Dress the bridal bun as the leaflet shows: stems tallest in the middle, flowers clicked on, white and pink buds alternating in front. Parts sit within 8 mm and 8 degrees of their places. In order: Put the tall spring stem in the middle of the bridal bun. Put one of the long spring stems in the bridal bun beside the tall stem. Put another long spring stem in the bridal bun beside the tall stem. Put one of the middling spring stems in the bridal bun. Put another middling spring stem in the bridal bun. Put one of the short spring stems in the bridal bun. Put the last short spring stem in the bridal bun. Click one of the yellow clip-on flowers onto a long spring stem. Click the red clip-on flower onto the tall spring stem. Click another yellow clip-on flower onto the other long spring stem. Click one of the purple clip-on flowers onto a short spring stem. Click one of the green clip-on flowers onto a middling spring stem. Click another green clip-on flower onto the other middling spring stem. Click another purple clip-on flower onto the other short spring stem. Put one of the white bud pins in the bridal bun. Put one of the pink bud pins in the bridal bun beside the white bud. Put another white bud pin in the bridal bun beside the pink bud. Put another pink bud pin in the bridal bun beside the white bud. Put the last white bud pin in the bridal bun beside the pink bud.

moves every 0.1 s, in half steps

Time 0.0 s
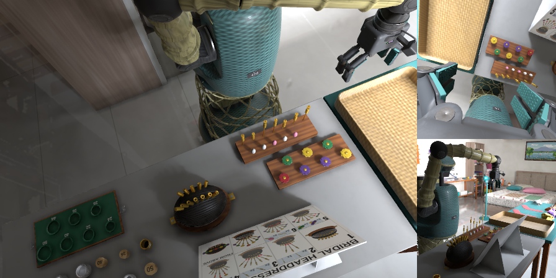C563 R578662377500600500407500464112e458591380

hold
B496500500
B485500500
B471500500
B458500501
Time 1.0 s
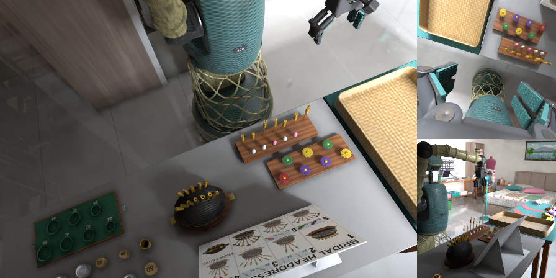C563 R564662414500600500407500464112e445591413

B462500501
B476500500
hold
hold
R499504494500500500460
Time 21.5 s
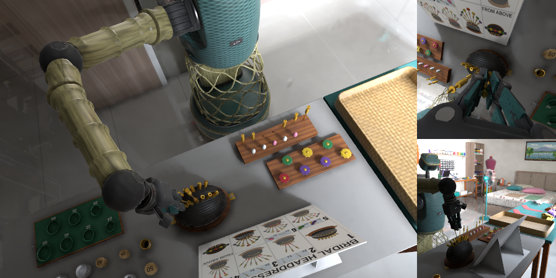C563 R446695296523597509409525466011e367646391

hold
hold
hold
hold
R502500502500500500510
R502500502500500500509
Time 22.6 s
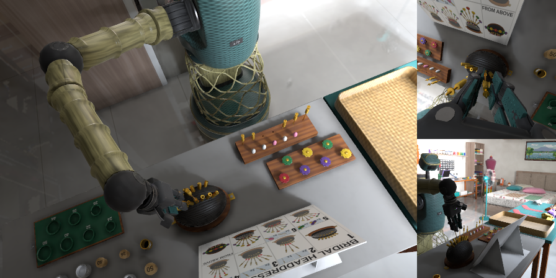C563 R446696296523597509409525466020e366646391

R496474499
R490452498
R488434497
R492428500500500502508e511482507
R509428514499500504500
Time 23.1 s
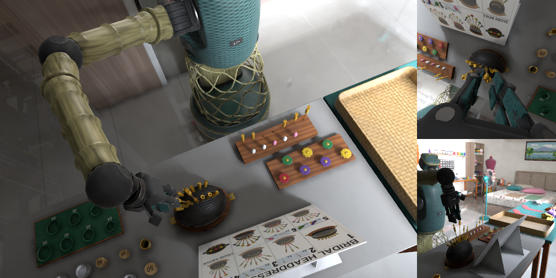C563 R444681295523597509409524466027e368642392

R532432530499500504500
R556444550499500504500
R574466562499500506500e515468514
R582484566499498506500e516472512
R584494564499500504500e519474508
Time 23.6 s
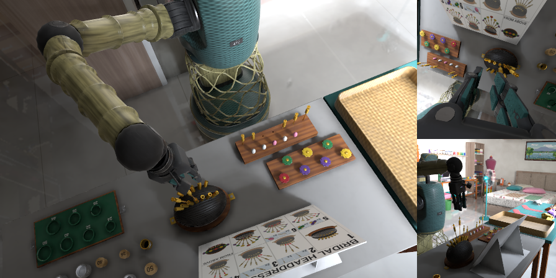C563 R459671308518598508409520465028e373633395

R584502566499500504500e521476507
R585508566499500504500e526476504
R586512564499500504500e528476502
R586514564499500504500e533476501
R584518566501500504500e537478500
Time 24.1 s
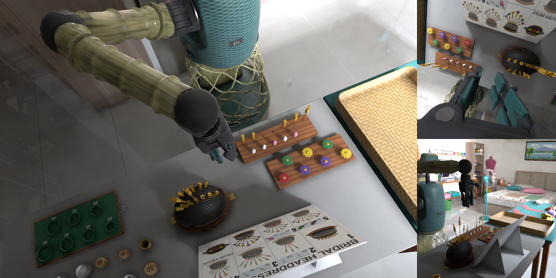C563 R485674327514599506408515465028e380626397

R584520564501500504500e541478499
R584522562499498504500e544478498
R584524562499498504500e548476498
R582526564499500504500e551476499
R582528564e556478498
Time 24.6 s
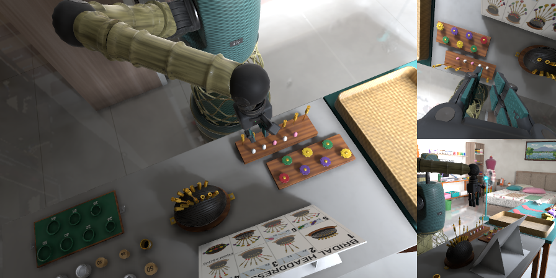C563 R507680345509599505407510464028e394619397

R582530562500500502500e558480499
R582530562499500504500e564482498
R581532561499500504500e568484497
R581534559499500504500e570484499
R580536561499500504500e574486500
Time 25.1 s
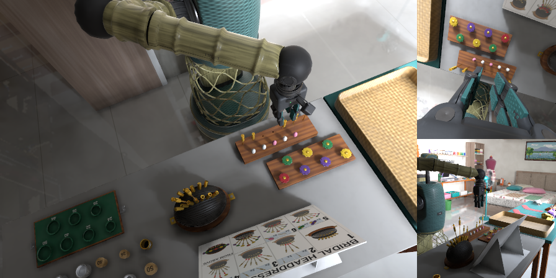C563 R529689361505600504407506464028e412614396

R581538561499500504500e576488501
R579542559499500504500e580490502
R577544556499500504500e580494502
R574550556e580498502
R566552552500500502500e576502501
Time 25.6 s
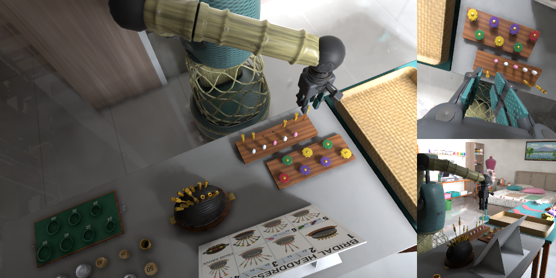C563 R549700375501600503407502465028e434611397

R545550535500498502500e556508498
R523544517e532510495
R506524508e512506494
R502506502e501502496
Re498502500
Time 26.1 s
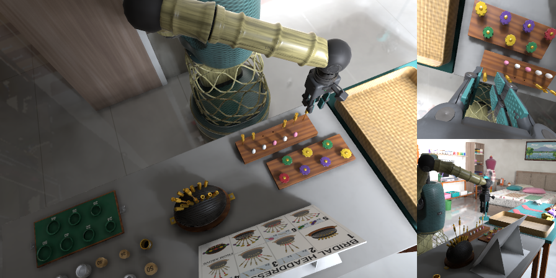C563 R555709381500600503407501464028e443613396

R500500500
hold
hold
R500500500
R498500500
hold
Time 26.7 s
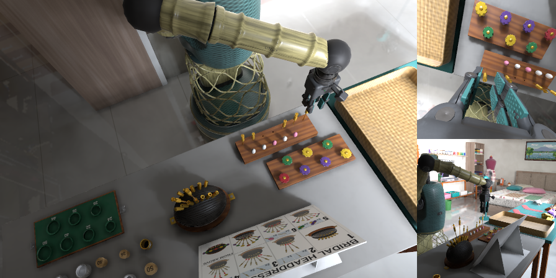C563 R555709381500600503407501464028e442613396

hold
hold
R502520500500502502500
R502540500
R502548500500500502500e515514487
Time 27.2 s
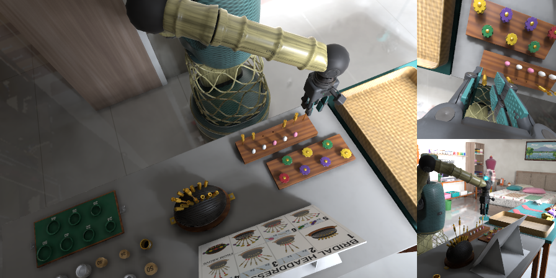C563 R555715381499600503407500464028e444614396

R500544500e511516486
R500540500e508512490
R502534502e508510492
R500520502
hold
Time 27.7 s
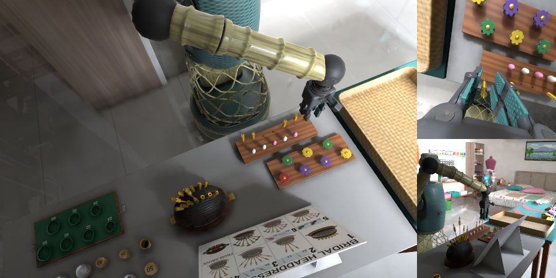C563 R555723381499600503407500464028e447617393

hold
R500498500500500500472
hold
hold
hold
hold
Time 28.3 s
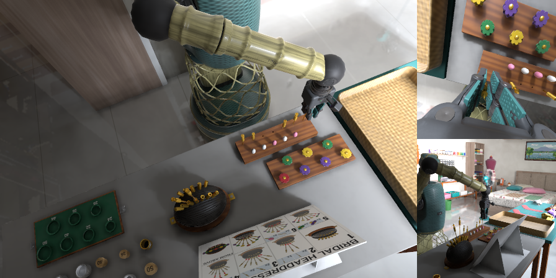C563 R555723381499600503407500464011e446617393

hold
R502474500
R502450498
R502436490e489486512
R503436476498500502500e490492508
